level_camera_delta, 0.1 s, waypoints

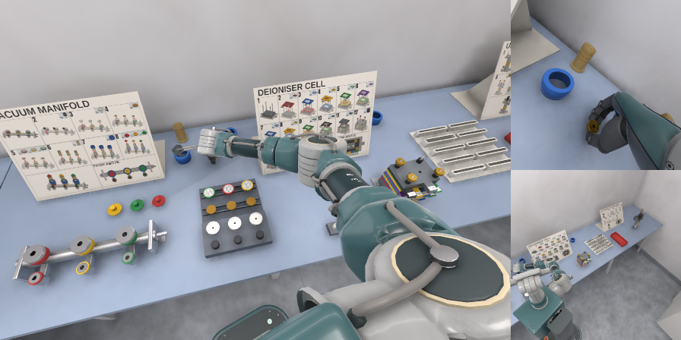R -162 697 543, 1 100 1, -22 -1 98, 19, tips 15 27 125, 24 61 125, 6 62 125, -10 41 66, -21 39 59. Base. Head -27 55. Camera 713, 0 82 57, 100 0 0

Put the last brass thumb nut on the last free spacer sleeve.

R500500500500500500483t502518495i499494498m500494497r500500498l500500498 B500500500 E502500
